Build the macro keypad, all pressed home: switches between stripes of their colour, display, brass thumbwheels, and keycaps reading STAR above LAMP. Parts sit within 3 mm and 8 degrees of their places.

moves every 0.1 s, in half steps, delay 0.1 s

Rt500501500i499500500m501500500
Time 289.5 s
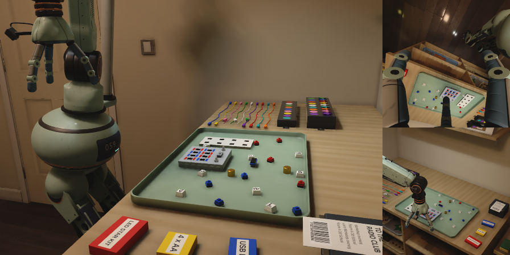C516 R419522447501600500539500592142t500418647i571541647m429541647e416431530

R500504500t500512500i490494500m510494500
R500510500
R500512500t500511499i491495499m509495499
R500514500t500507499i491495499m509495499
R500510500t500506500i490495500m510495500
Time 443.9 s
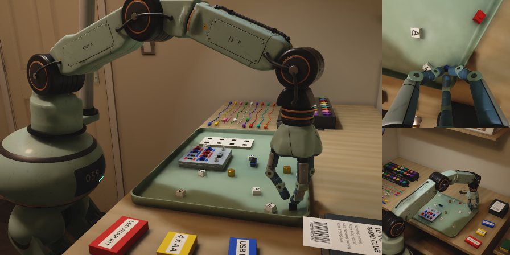C516 R549577395499600500588500452007t500487646i511506647m491505647e479487440

R503506497t500504501i495498500m505497500
R501508498t500505500i495497500
R500508500t500506499
R498510499t500505497i494497497m507496496
R498512499t500509496i490494494m511494493
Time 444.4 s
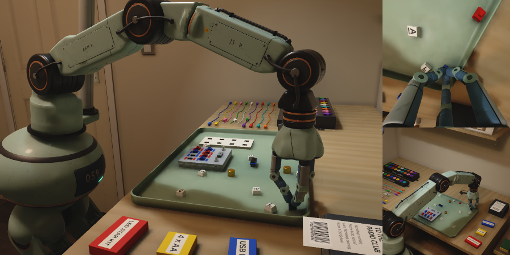C516 R549578395500600500588500452000t500491648i507504648m494503649e480489440

R496512505t500509495i489494493m512493492
R494510511t500510495i488494493m513493492
R492510519t500507497i492495496m511494495
R488508527m511494494
R488510524
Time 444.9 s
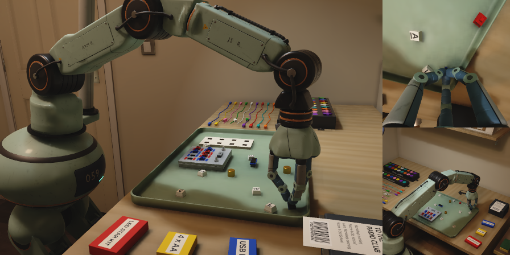C516 R548578397500600499588500452000t500493647i507504647m494503648e479486441

R490510518
R494506511t500507496i489494494m511493494
R497498503m509494494
R498496499t500502497i495498496m503497496
R500494497500502500500t500493499i504503498m494503498
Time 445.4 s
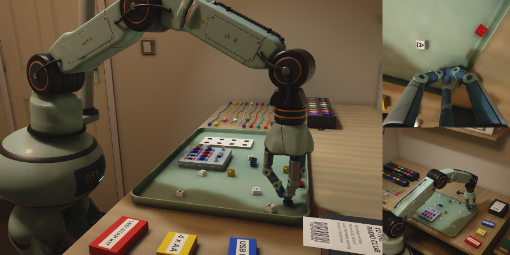C516 R547578400500600500588500452000t500492647i507503648m495503648e479482443

R499494494500506500500t500487500i511507499m488507499
R500494490500508500500i511507500m488507500
R499498492500506500500
R499500494500504500500t500497500
hold
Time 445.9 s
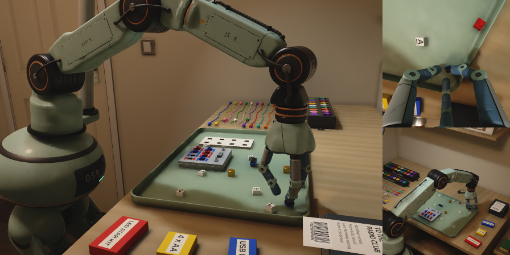C516 R547577398500600500585500448024t500480647i517510646m483510646e478483442

hold
hold
hold
hold
hold
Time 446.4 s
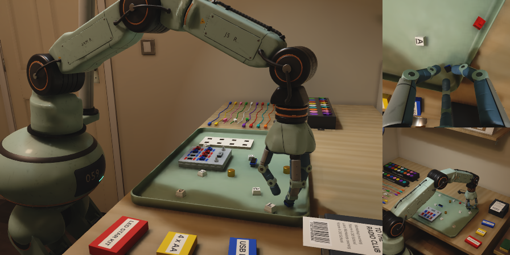C516 R547577398500600500585500448026t500479647i518510646m482510647e478483442

hold
hold
R500498500t500501500i499500500m501499500
R501496498t500505498i495497498m506497498
R503498497t500501500i499500500m501500500
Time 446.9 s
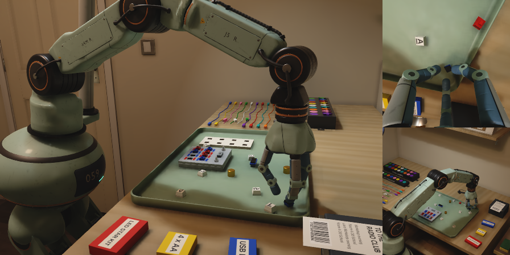C516 R547576398500600500585500448025t500479647i518510646m482510647e478483442

R504502498
R505502497m498501501
R504502498
R501502498
hold
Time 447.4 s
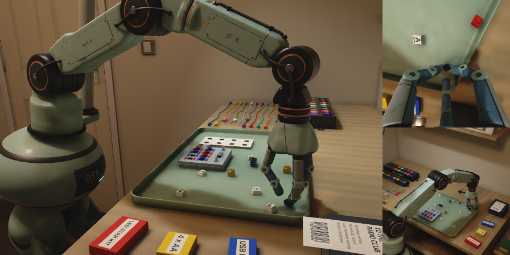C516 R548576397500600500585500448023t500480647i517510646m483510647e479484441

R500502500
hold
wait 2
R500498500503500500500
R500496500503496500500t500496500i504502500m496502500
R499496502500486500500
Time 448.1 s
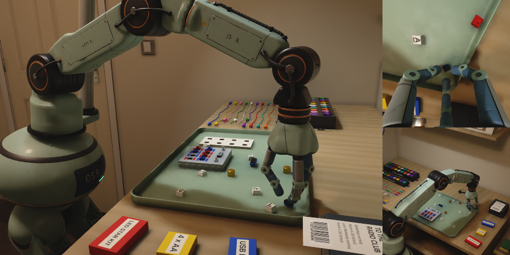C516 R548576397500600500585500448023t500480647i517510646m483510647e479485441

R499496504500474500500
R499502507500462500500
R500506510500456500500t500499500
R499506507500464500500
R499506504500478500500
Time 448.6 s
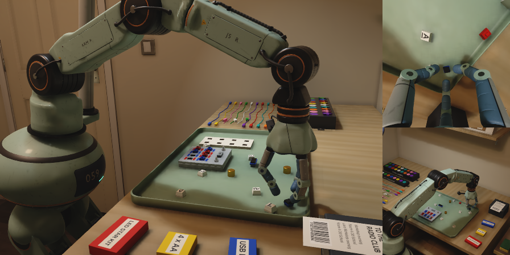C516 R548577399500600501596500473031t500476647i521512646m479512647e479484442

R500514503500488500500
R502522501
R500522500
R499518502
hold
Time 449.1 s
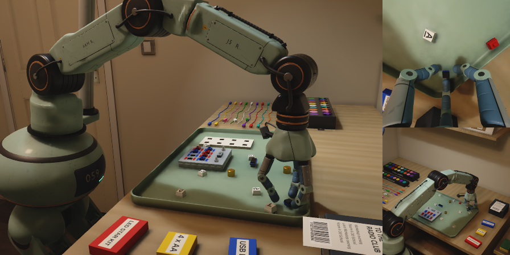C516 R548581399500600500599500484032t500476647i521512646m479512647e479485442

R498502506
R496500507
R499500507
R499500507
R496500507
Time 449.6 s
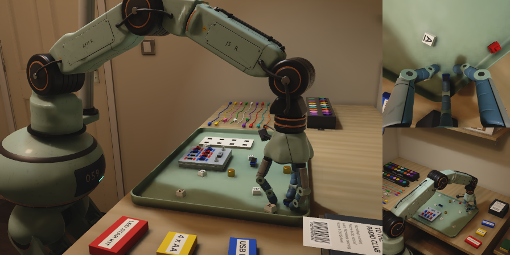C516 R547582401500600500599500484032t500476647i521512646m479512647e479484442

R496498507
R496496507
R496494507
R496494507
R496494507
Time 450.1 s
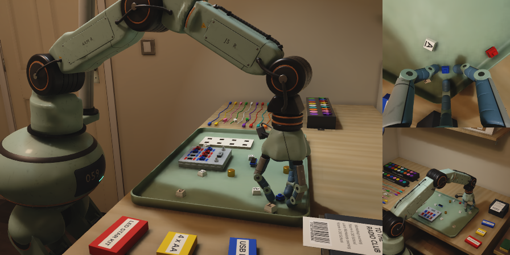C516 R546581403500600500599500484032t500476647i521512646m479512647e479482444

R496496507
R498496509
R498494509
R495494509
R496496507
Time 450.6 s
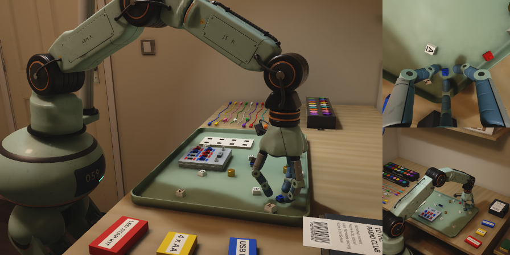C516 R545580405500600500599500484032t500476647i521512646m479512647e478479445

R499494504
R500490500
R501488496
R503488490t500501500m501500500
R505492488t500504499i496497499m505497498
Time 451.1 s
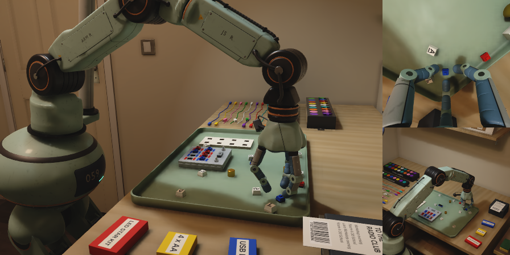C516 R545578406500600500599500484032t500476647i521512646m479512647e477478446

R505496488t500503500i498499500m502499500
Rt500503499i496498499m504498499
Rt500499500i501501500m499501500
Rt500500501i500500501m500500501
R500500500t500500501
hold
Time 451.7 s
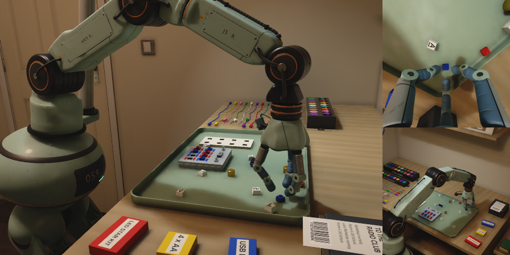C516 R546576404500600501599500484027t500478647i519511646m482511646e478479445

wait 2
R501502496500498500500
R502506494498494499500
R501510493498492499500
R501512496500492500500
R501518496
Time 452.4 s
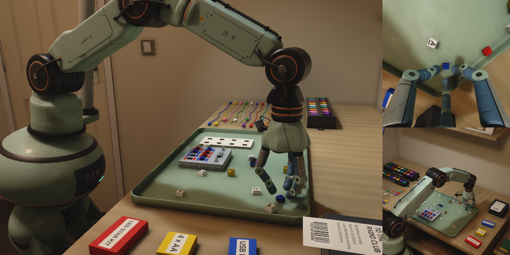C516 R546577403500600500599500487026t500479647i518511647m482511647e478480444

R501520498
R501516498
R500512500t500506500i495497500m505497500
hold
Rt500506500i495497500m505497500
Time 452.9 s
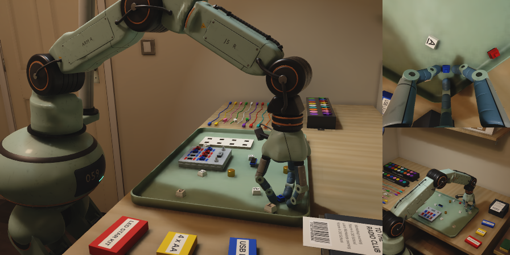C516 R546582402500600500599500489024t500480647i518510647m482510647e479483443

Rt500506499i495497499m506497499
Rt500502499i497498498m503498498
Rt500505497i493495496m506496496
Rm505497496
Rt500505498i493495497m505497498
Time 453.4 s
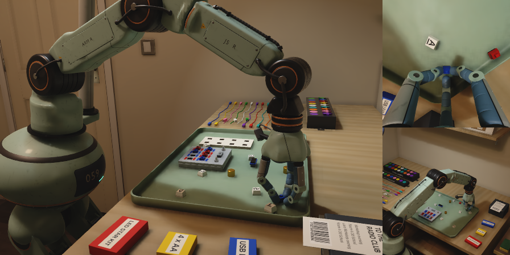C516 R546582402500600500599500489012t500486646i513508647m489506645e479482443

Ri494494497
R500494500t500505498
R500486500i495494497
R499466502
R496450505500502500500
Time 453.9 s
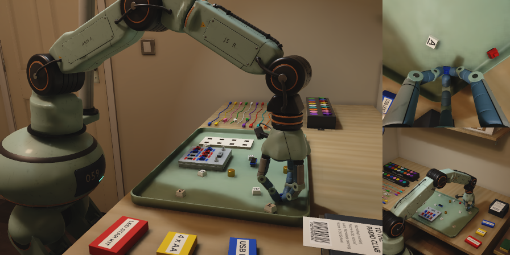C516 R546580402500600500599500489007t500486646i511508646m494503643e479482443

R486456520500508500500
R471474538500514500500
R452488562500520500500i496493497
R434496583500528500500
R425498599500534500500
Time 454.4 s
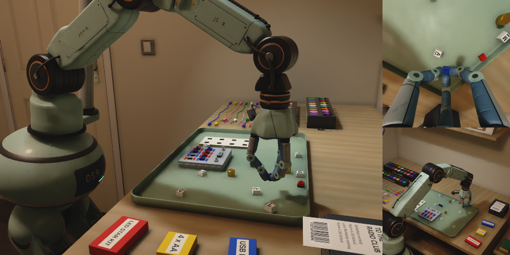C516 R540572411501600500598499479007t500486646i511508646m494503643e473468449

R420498605502536501500
R417500605502536501500
R418502603502536501500
R418500606502536501500
R420500605502536501500
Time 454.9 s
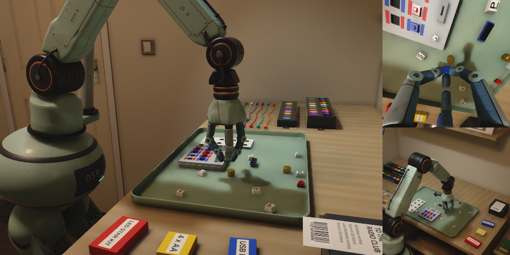C516 R518571439501600499585499448007t500486646i511508646m494503643e460448463

R426504594502534501500
R437508580502528501500
R456508557503520503500i497492497
R475504534503512503500
R490502515
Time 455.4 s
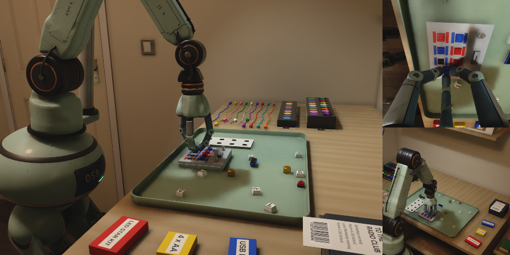C516 R500572462501600499567499426007t500486646i512508646m494503643e450440473

R496502505
R500502500500500500500
hold
R500500500
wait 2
R498510499
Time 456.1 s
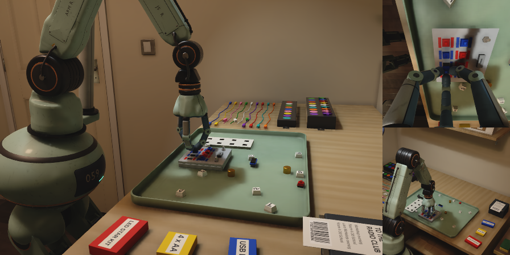C516 R499573465500600500566500425007t500486646i513507646m494503643e449439474

R498518499
R498518499
R500512500
hold
hold
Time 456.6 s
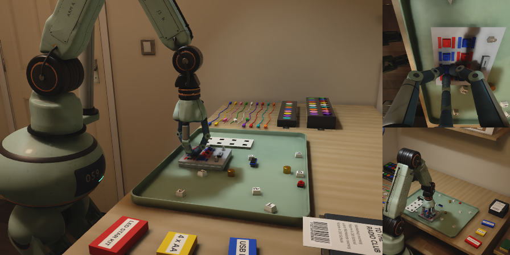C516 R498576464500600500566500425007t500486646i513507646m494503643e452441473

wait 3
R500502500
R500504500t500504499i496495498
R500504500t500501499i499498499
Rt500499500i501500500m499501500
Rt500497500i503502500m497502500
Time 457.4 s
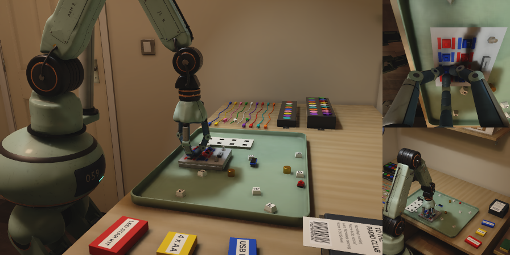C516 R498577464500600500566500425008t500486647i513508647m494503643e452441473

Rt500495500i505502500m495503500
Rt500492500i507504500m490505502
Rt500492500i507504500m490505503
Rt500493500i506504500m492505502
Rm495503501
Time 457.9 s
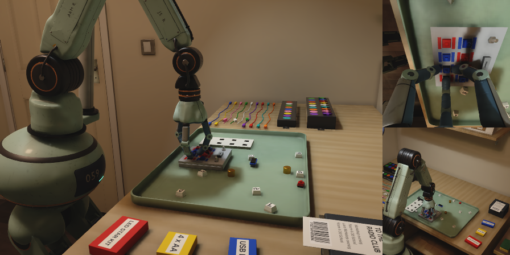C516 R498577464500600500566500425026t500477646i520511646m485508645e452441473

Rm497502501
Rt500500499i499500500m501500500
Rt500505499i494496498m506497498
Rt500506499i493496498
Rt500505499m505497498
Rt500503499i496498499
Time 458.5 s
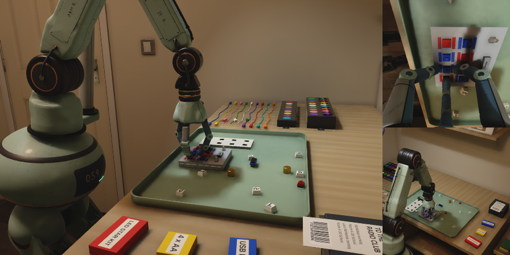C516 R498577464500600500566500425023t500479645i518510645m486508645e452441473

R500498500t500497501i504502502m496502502
R500486503t500500501i500500501m499500501
R502478507t500500502i500500502m500500502
R504482508t500502501
R502492507502500501500t500503501i497498501m502499501
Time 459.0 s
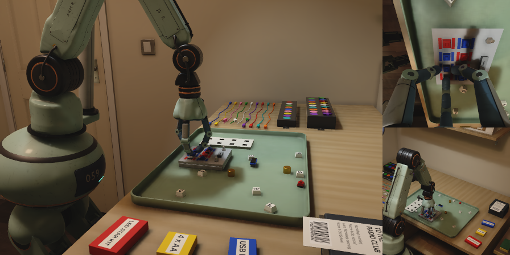C516 R499574465500600500566500425021t500480646i516510646m486508645e450440474

R502498504t500505500i496498500
Rt500505500
Rt500503499i497498499m503498499
Rt500505497i493496496m508495496
Rt500504500i496498500m504498500
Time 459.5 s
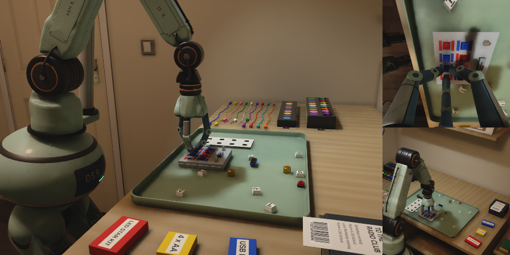C516 R499573466500600501566501425012t500485646i512507646m488507646e450440474

Rm502499501
Ri500500502m500500502
Rt500503501i498498501m503499501
Rt500504500i497498500m504498500
Rt500505500i496497500m504498500
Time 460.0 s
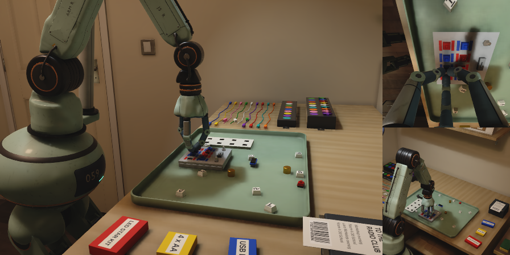C516 R499573466500600501566501425003t500490647i508505646m492504646e450440474

Rt500502499i499499499m501499499
Rt500504498i495497497m506497497
R500504500t500505498i494497497m506496497
R500508500
R500510500t500504498
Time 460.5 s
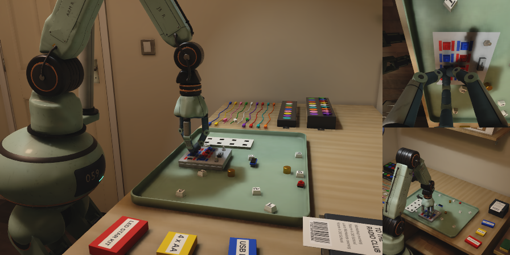C516 R499574466500600501566501425000t500492647i507504647m494504647e450440474

R500512500
R500512500t500505497i493496496m507496495
R500514500t500506497i492496496m509495495
hold
hold
